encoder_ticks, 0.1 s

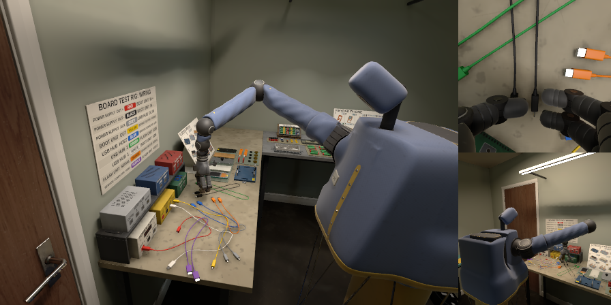R joints 116 49 -127 111 -68 9 28, 712 -352 43, 0 0 -100, -51 86 0, 15, tips 0 -19 158, 15 17 160, -15 18 160. Torso joints 636. Base. Camera 531 771 739, 4 -92 -38, -100 -6 5
3368,2608,602,3308,1269,2155,2361,15,0,-19,158,15,17,160,-15,18,160,636,0,0,2048

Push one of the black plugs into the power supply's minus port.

3360,2606,601,3304,1274,2150,2355,15,0,-19,159,15,18,160,-15,18,160,636,0,0,2048
